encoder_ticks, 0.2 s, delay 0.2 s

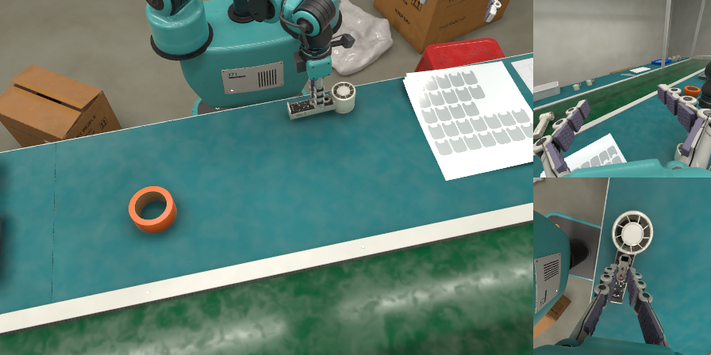R joints -47 15 139 3 87 -47, 310 137 806, 0 7 -100, 100 6 0, 19. L joints 73 3 136 86 101 95, 358 390 1067, 88 -48 -7, -47 -88 11, 116. Torso joints 22. Camera 1051 -67 1714, -51 4 -86, 16 99 -4
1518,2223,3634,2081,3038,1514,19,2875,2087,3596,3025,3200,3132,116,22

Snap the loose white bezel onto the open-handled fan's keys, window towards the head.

1517,2227,3638,2081,3039,1514,29,2875,2087,3597,3025,3200,3132,116,22
